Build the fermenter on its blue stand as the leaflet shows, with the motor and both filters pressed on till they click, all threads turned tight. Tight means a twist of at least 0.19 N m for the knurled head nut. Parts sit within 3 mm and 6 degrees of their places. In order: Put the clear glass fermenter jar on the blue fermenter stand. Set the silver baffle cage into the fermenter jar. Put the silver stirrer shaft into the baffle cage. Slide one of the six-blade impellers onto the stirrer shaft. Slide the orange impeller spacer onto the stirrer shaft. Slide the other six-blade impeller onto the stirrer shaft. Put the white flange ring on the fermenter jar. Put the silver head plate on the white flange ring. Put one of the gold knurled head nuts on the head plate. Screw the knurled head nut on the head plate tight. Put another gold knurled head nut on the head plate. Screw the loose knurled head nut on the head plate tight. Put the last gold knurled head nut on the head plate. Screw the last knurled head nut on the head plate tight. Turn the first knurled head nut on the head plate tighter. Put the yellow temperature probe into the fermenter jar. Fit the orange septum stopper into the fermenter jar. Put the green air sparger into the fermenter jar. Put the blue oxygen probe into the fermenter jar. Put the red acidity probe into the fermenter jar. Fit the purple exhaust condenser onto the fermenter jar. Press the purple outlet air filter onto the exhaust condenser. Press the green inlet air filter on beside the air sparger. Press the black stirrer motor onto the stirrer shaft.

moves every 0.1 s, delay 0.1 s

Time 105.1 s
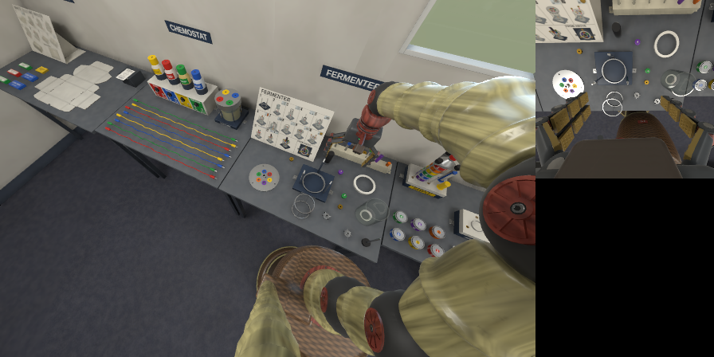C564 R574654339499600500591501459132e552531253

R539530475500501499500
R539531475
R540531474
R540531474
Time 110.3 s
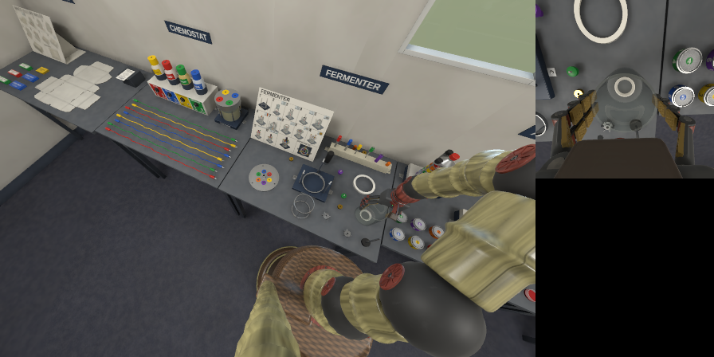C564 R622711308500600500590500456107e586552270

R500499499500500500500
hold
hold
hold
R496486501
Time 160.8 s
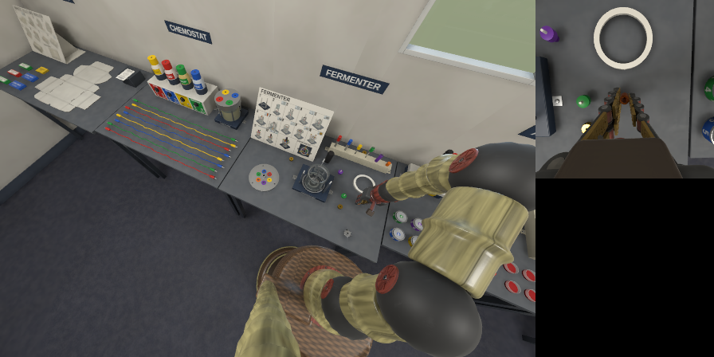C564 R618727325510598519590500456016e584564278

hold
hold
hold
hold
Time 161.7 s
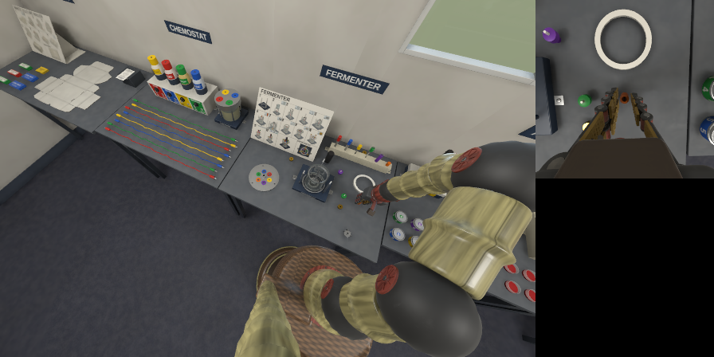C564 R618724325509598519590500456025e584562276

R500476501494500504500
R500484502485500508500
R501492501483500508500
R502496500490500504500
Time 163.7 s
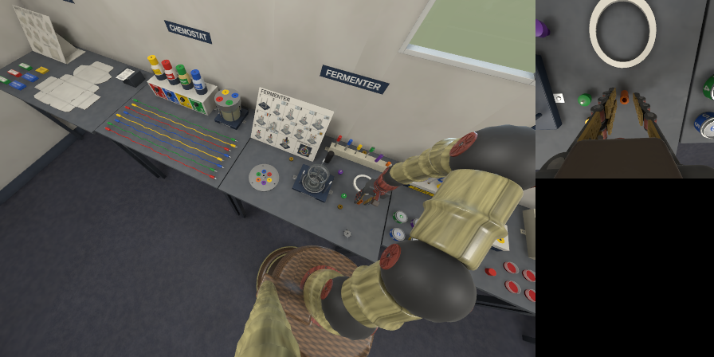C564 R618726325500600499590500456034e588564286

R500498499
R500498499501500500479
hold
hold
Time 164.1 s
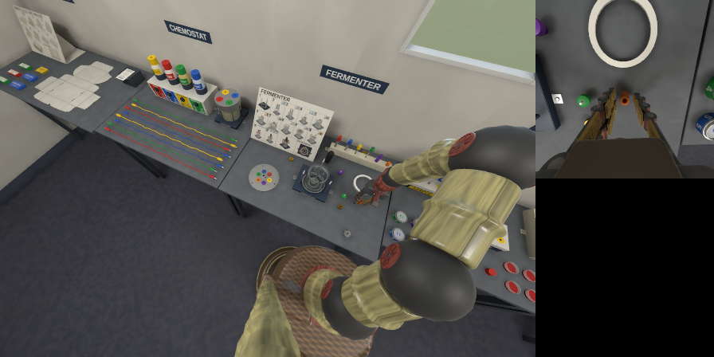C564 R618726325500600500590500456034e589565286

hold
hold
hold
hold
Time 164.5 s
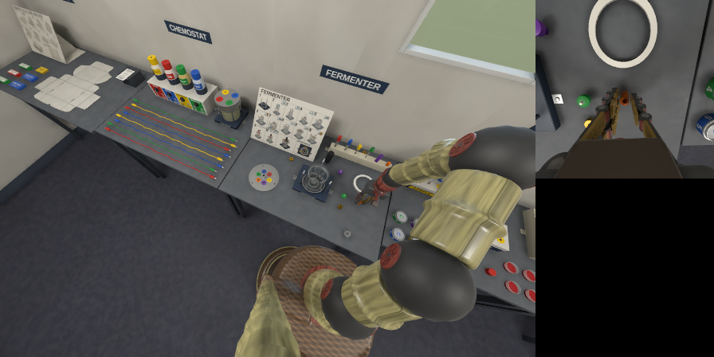C564 R618727325500600500590500456016e589565286

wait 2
R500499499500500500497
R500499499500500500497
R499499499500500500497
R499499499500500500497
R499499499500500500497
R500499499500500500497
R500499499500500500497
R500499499500500500497
R500499499500500500497
R500499499500500500497
R498493500500500500497
R496482501500500500497
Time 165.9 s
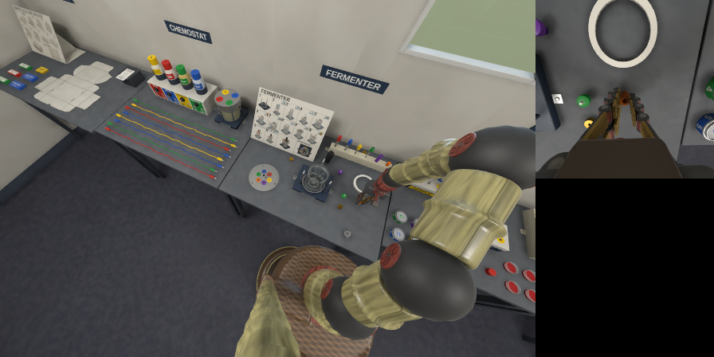C564 R618726325500600500590500456016e589565286

R489471505500500499497
R478465509500500500497
R469462513500500500497
R467462515500500500497
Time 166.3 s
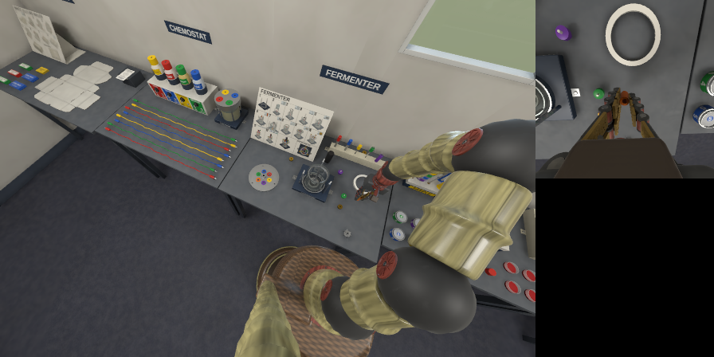C564 R610713329500600500590500456016e579555281

R466463515500500500497
R466463515499501501497
R467462515500501501497
R467463515500500501497
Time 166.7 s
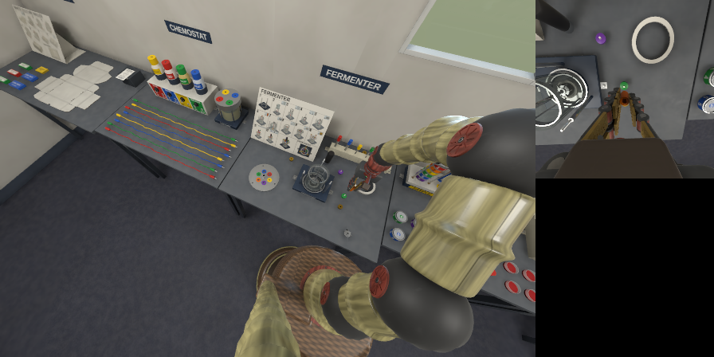C564 R597699335501600500590499456016e570548278

R465465515500500501497
R463468517500500501497
R460474518500500501497
R458480519500500501497
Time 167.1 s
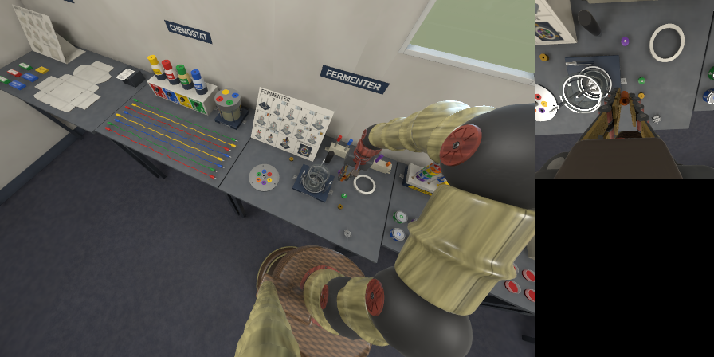C564 R582685343501600500590499456016e560542273

R457485520500500501497
R457488520500500501497
R465494516
R477502509500500501497
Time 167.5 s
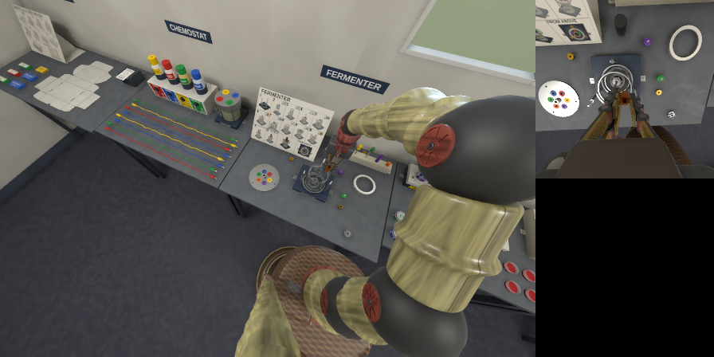C564 R564680351501600499590499456016e553541274

R490507503
R498509500
R500507499501500501497
R500503499501500500497
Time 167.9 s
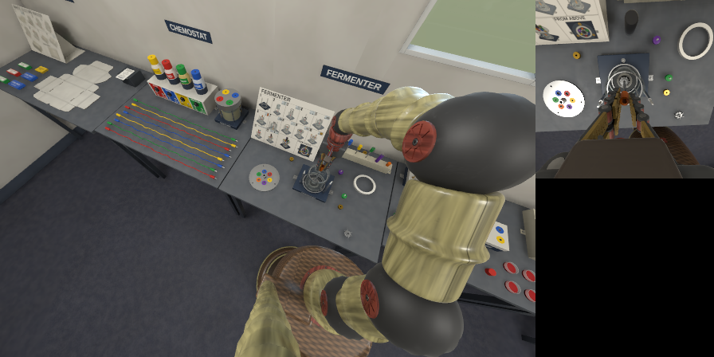C564 R560683353500600499590500456016e551543277

R500500498501500500497
R500499498500500500497
R501498499500500500497
R501498500500500500497
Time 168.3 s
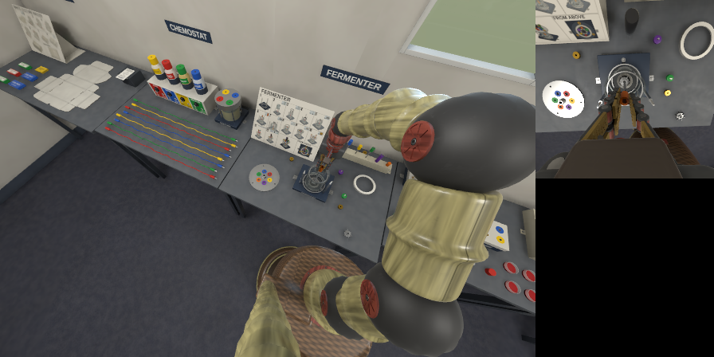C564 R560684353500600500590500456016e551543277

hold
R500499498500500500497
R500498498500500500497
R500498498500500500497
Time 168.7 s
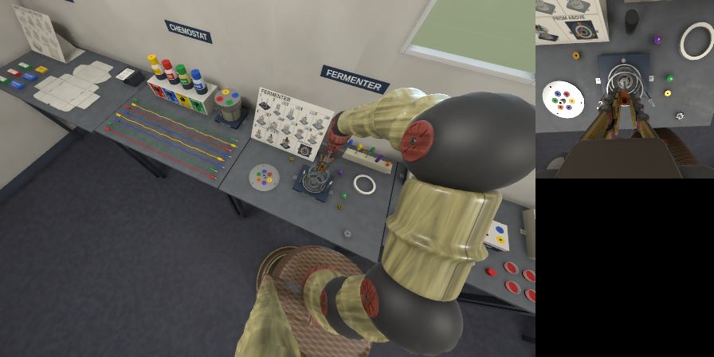C564 R560684353500600500590500456016e551543277

R501498499500500500497
R501498498500500500497
R501498498500500500497
R501498498501500500497
R501498498501500500497
R501498498500500500497
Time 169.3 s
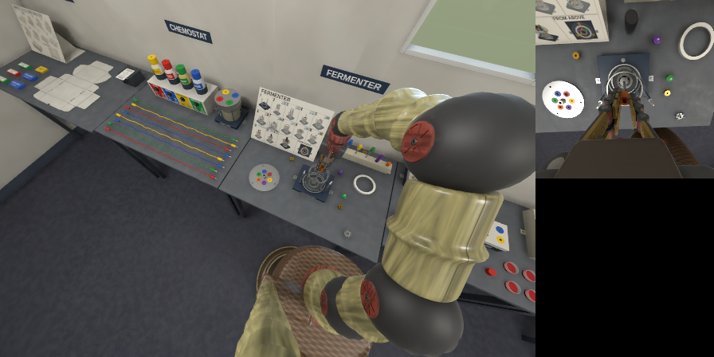C564 R560684353500600500590500456016e551543277

R501499499500500500497
R501503500500500501497
R502508500
R502509500500500501497
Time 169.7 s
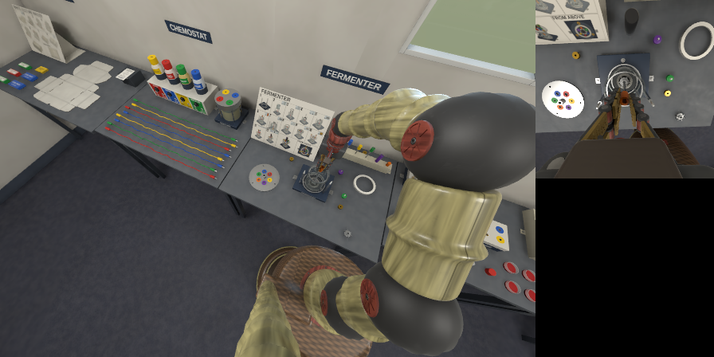C564 R560685353500600500590500456016e551543278

R501508499
R500509498500500500497
R500513497500500500497
R500521498
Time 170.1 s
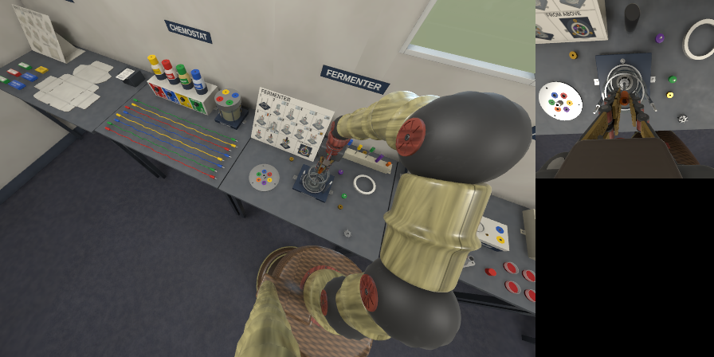C564 R560690353499600499590500456016e552545280

R501528499
R501531499
R501530499
R500527498
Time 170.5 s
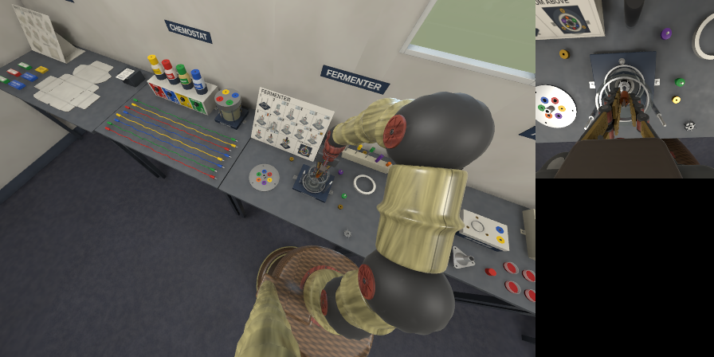C564 R560702353499600499590500455016e553551287

R500524498501500500497
R500518498500500500497
R501511498500500500497
R501504499
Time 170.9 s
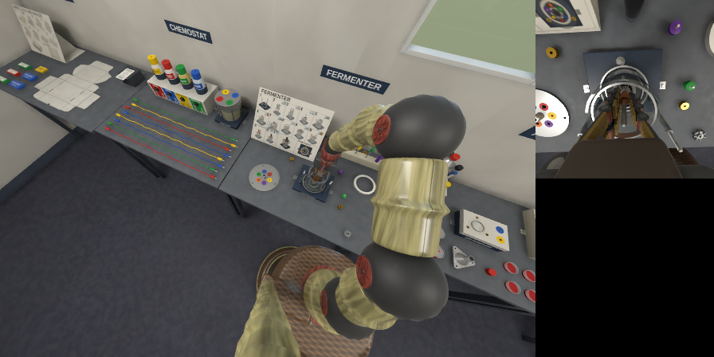C564 R560713353499600499590500455016e553557294

hold
R500499499
hold
hold
hold
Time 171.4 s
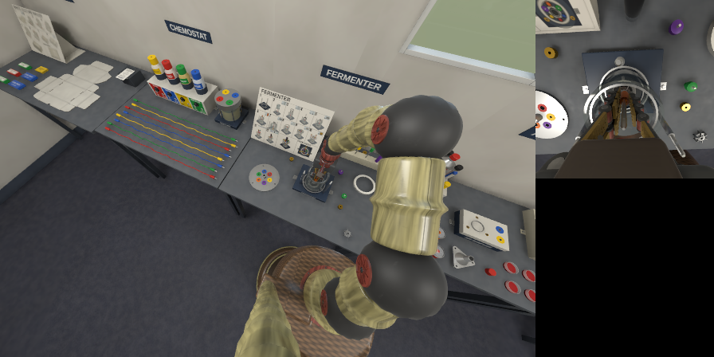C564 R560713353499600499590500455016e553558294

R500499499500500500510
R501499499500500500509
hold
hold
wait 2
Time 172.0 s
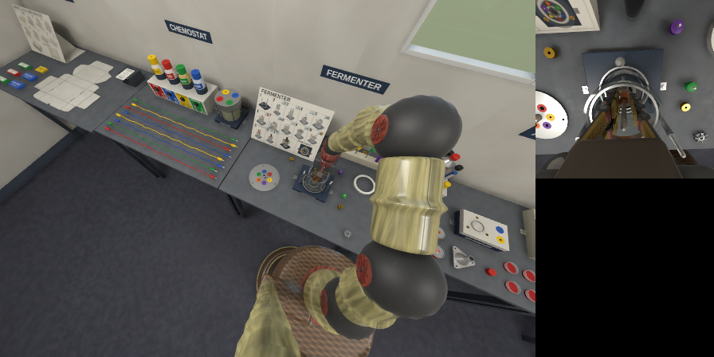C564 R561713353499600499590500455022e554558295

R500491499
R500479499501500500500
R500465499
R500453498
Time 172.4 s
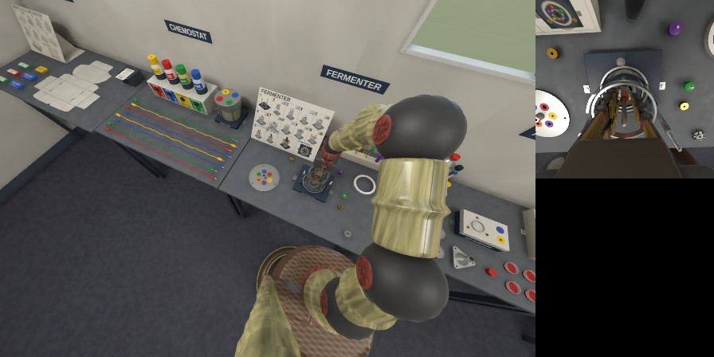C564 R560710353499600499590500455025e553556292

R502447496500500500531
R505446493
R511458481500502500500
R519477465499503500500
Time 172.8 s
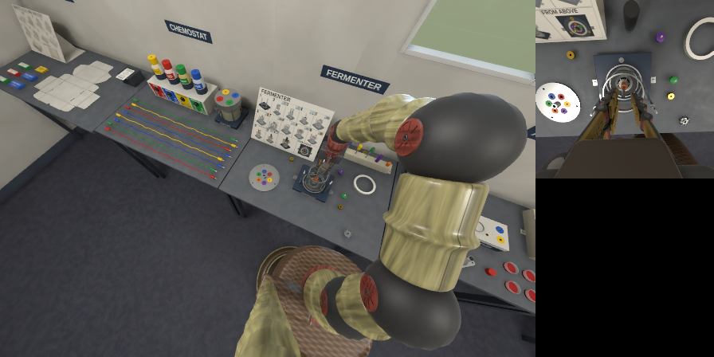C564 R561689352499600500590501455025e552545279

R524493453499504500500
R527499450499504500500
R527503450500504500500
R525510451499504499500
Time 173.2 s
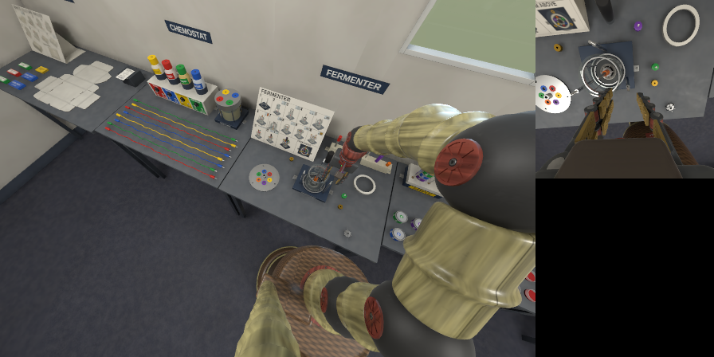C564 R570684335499600500587501451053e554538265

R524519453499504499500
R523526457499504500500e514504501
R522531459499504500500e517507507
R521533460499503499500e518510509
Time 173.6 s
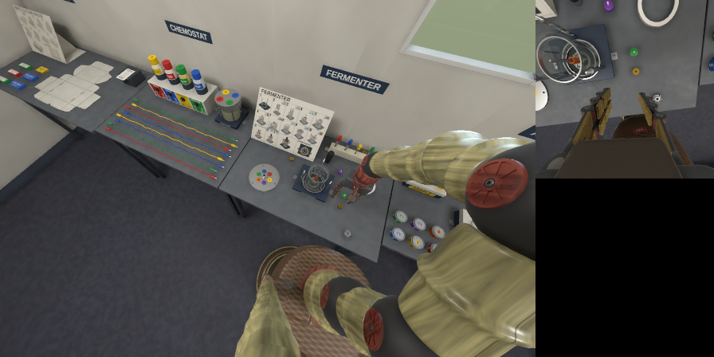C564 R580692316499600500584501446056e558538259

R520534459500503499500e520512509
R520533459500503499500
R520532461500504499500
R519531463
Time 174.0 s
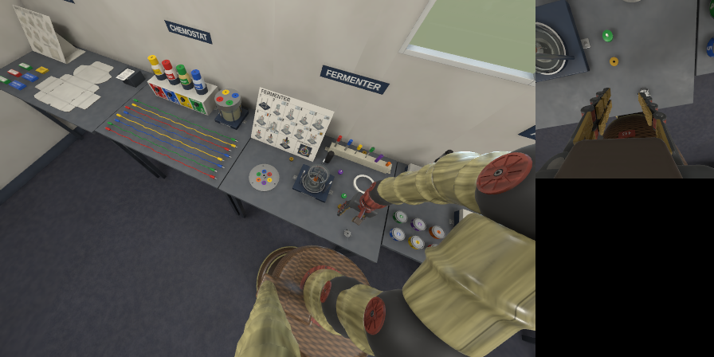C564 R590708297499600500581501442056e569544263

R516526469500502499500
R511518478499502499500
R506509488
R502503495
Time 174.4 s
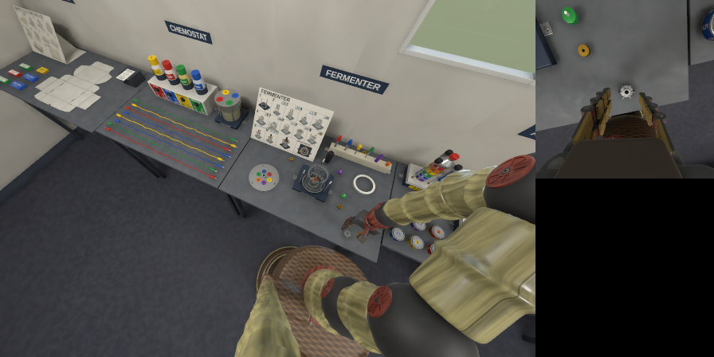C564 R595718286499600500579501439056e577549264

R501500498
hold
R500499499
hold
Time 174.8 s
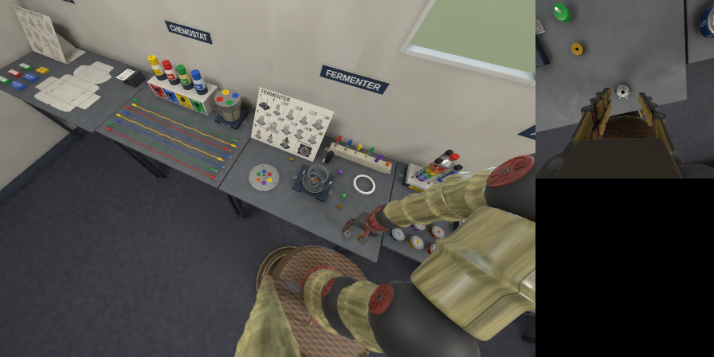C564 R596719285500600500579500439056e578549264

hold
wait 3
R500499500
hold
hold
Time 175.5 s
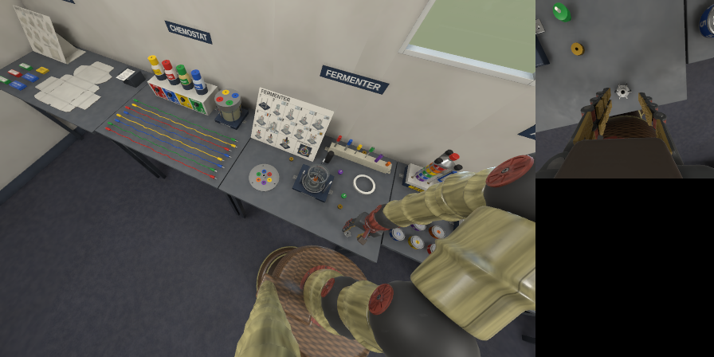C564 R596719286500600500579500439056e577549265

hold
R499507498501501500500
R499514497
R499516497
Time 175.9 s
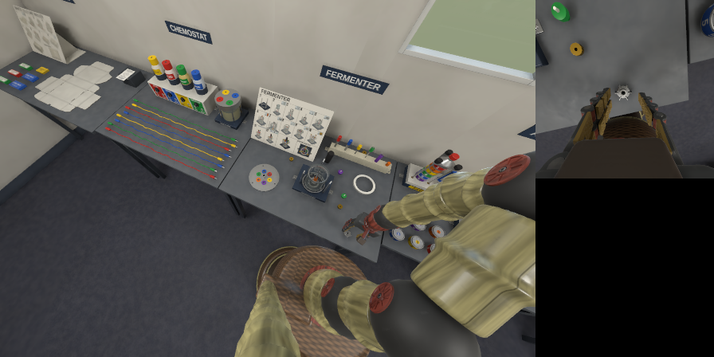C564 R596722285500600500578500438056e580552267

R500513499
R499512498
R500510499
R499506498
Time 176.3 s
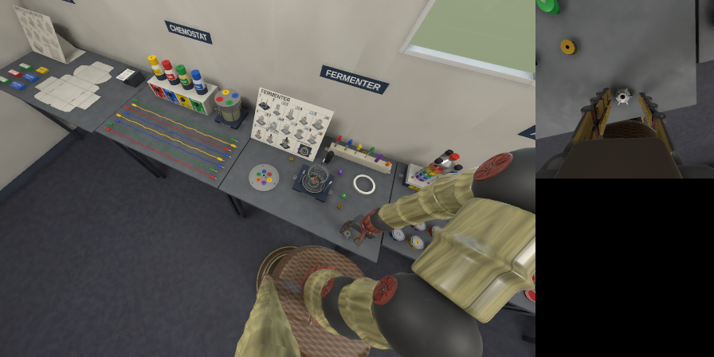C564 R595727285500600500578500438056e582555269

hold
hold
R500498500501500500474
hold
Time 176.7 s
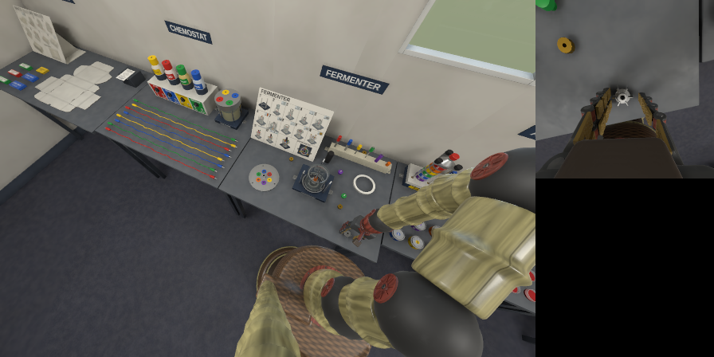C564 R595729285500600500578500438056e583557271

R500499499
hold
hold
hold
